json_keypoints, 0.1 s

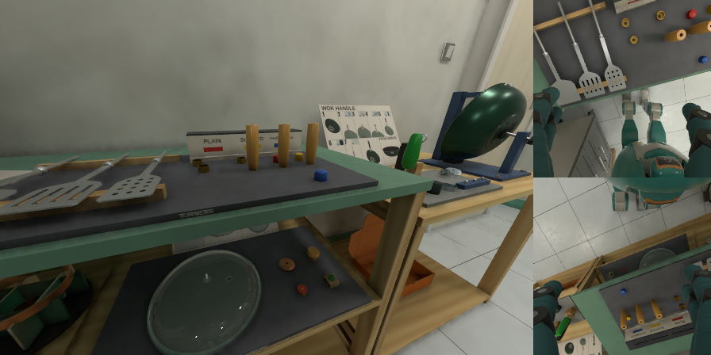R 287 -102 367, 0 0 -100, 0 100 0, 126, tips 0 -75 146, 12 74 147, -12 74 147. L 477 172 326, 0 0 -100, 0 -100 0, 126, tips 0 75 145, 12 -74 147, -12 -74 147. Base. Camera 185 0 138, 94 0 -35, 0 -100 0
{"right": {"points": [286.9, -102.3, 487.2, 286.8, -175.0, 367.0, 287.2, -28.9, 367.5], "thumb": [0.0, -74.9, 145.6], "index": [11.5, 73.6, 146.7], "middle": [-11.5, 73.6, 146.7]}, "left": {"points": [476.6, 172.4, 445.7, 476.7, 99.3, 325.7, 476.6, 245.4, 325.7], "thumb": [0.0, 75.1, 145.4], "index": [11.5, -74.0, 146.6], "middle": [-11.5, -74.0, 146.6]}, "base": [0.0, 0.0, 0.000]}

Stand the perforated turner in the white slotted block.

{"right": {"points": [288.9, -110.2, 486.2, 288.8, -183.0, 366.1, 289.1, -36.9, 366.4]}, "left": {"points": [477.6, 174.4, 436.7, 478.3, 104.0, 316.7, 477.0, 244.7, 316.7], "thumb": [0.0, 67.1, 145.4], "index": [11.5, -66.0, 146.5], "middle": [-11.5, -66.0, 146.5]}, "base": [0.3, 0.1, 0.000]}
